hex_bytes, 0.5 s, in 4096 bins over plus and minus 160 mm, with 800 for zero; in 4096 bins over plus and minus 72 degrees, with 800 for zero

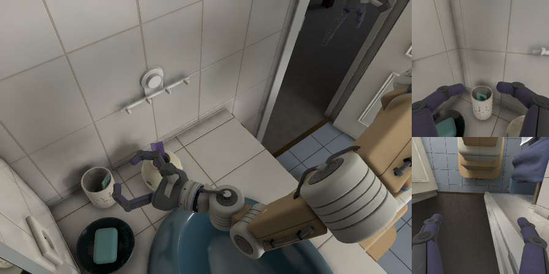R 432 602 796, 0 100 0, -80 0 -60, 126, tips 0 -74 146, 0 74 147. L -151 617 321, -91 15 38, 38 1 92, 50, tips 0 33 131, 0 -33 132. Camera 823, 4 83 56, 100 -4 0

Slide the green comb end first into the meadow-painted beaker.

done
